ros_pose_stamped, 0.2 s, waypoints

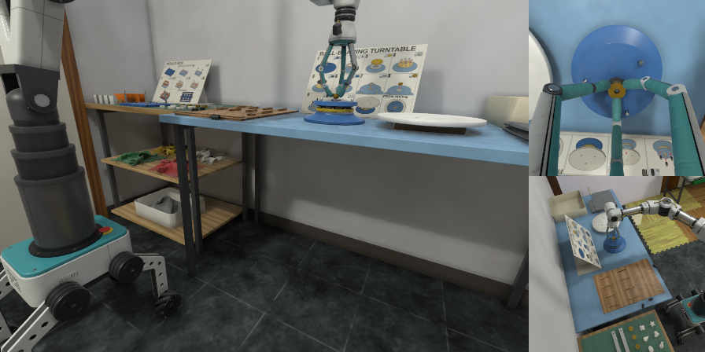R 582 -671 869, 0 0 -100, 45 89 0, 22, tips 0 -17 198, 16 8 198, -15 8 198. Base. Camera -275 -918 879, 81 49 -33, 52 -85 2
pose: {position: {x: 0.5815, y: -0.6706, z: 0.8692}, orientation: {x: -0.229, y: -0.973, z: -0.001, w: 0.001}}
gripper: {position: 0.0218}
thumb: {thumb_x: 0.0000, thumb_y: -0.0172, thumb_z: 0.1983}
index: {index_x: 0.0157, index_y: 0.0080, index_z: 0.1985}
middle: {middle_x: -0.0149, middle_y: 0.0083, middle_z: 0.1983}
base: {forward: 0.0000, left: 0.0000, turn_left: 0.000}

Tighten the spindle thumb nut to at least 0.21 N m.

pose: {position: {x: 0.5814, y: -0.6704, z: 0.8693}, orientation: {x: -0.530, y: -0.848, z: -0.001, w: 0.002}}
gripper: {position: 0.0072}
thumb: {thumb_x: 0.0000, thumb_y: -0.0088, thumb_z: 0.1958}
index: {index_x: 0.0022, index_y: 0.0024, index_z: 0.1937}
middle: {middle_x: -0.0035, middle_y: 0.0009, middle_z: 0.1944}
base: {forward: 0.0001, left: -0.0002, turn_left: 0.000}
